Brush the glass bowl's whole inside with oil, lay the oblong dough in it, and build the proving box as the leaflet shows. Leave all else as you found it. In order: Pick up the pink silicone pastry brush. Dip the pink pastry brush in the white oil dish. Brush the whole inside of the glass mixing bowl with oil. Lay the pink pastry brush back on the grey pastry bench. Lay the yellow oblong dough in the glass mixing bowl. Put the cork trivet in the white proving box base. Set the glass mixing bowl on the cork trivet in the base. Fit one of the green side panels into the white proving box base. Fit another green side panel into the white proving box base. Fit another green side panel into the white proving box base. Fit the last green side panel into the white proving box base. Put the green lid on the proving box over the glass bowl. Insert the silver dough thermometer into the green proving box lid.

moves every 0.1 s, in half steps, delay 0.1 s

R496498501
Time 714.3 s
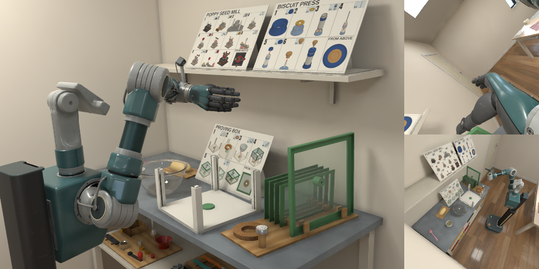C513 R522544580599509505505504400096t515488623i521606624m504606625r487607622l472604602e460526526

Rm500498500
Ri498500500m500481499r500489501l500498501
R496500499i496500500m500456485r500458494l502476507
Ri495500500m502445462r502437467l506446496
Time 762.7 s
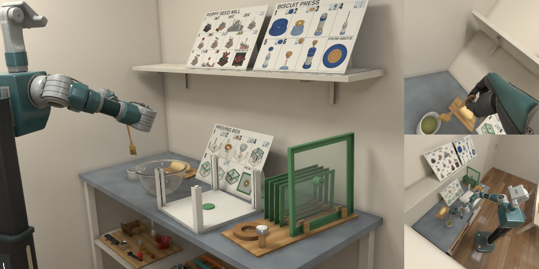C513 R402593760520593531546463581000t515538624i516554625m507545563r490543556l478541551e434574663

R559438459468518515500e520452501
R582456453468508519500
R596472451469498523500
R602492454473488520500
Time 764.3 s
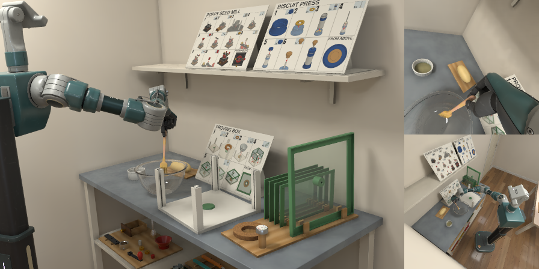C513 R450612736497599488530513595000t515538624i517554625m507545563r490543556l478541551e446568637

R496506499
hold
hold
R495514497t503512496
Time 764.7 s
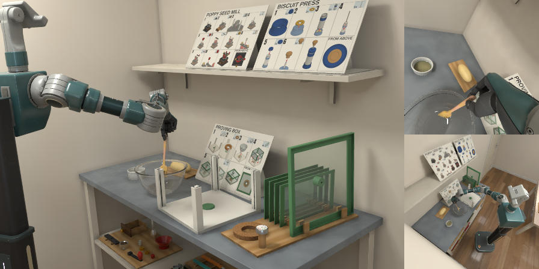C513 R450615736497599488530512595000t515538624i517554625m507545563r490543556l478541551e445570637

R495532497502498500500
R493552495506498499500
R491556495514500498500
R492540501525500494500
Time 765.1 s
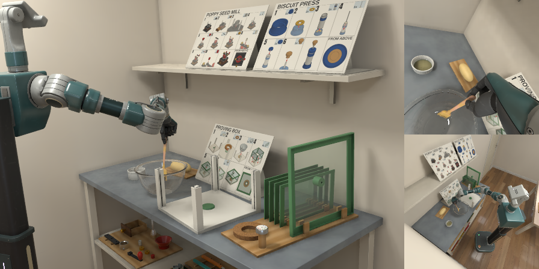C513 R450621736497599490529511595000t516538624i517554625m507545563r490543556l478541551e445572635

R493512509535500491500
R492490501539500488500
R486480490539500488500
R484472474539500488500
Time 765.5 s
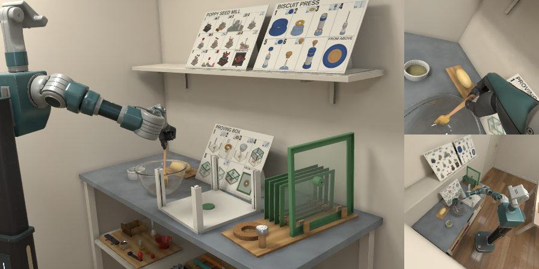C513 R449625738503599511529488595000t516538624i517554625m507545563r490543556l478541551e444575627

R483468466539502488500
R482468458539502488500
R479468457539500490500
R480462459539500490500e478516424
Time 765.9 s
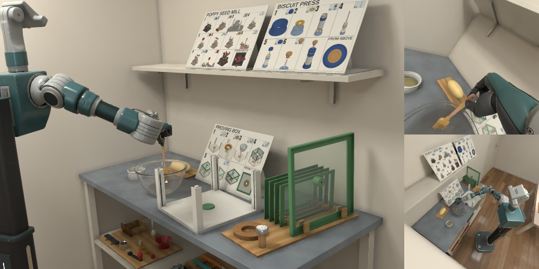C513 R446619733512592538527461588000t516538624i517554625m507545563r490543556l478541551e444575611

R480454459539500488500e467528426
R481448454537502488500e452542424
R486454447529506490500
R494482448510512497500
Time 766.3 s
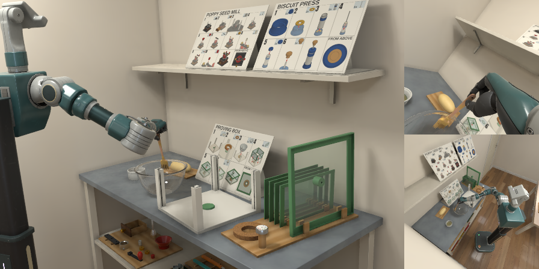C513 R442609725518577561522437574000t516538624i517554625m507545563r490543556l478541551e437581596

R500514460488516504500
R509532491473516510500
R515536520466512515500
R519532534464510516500
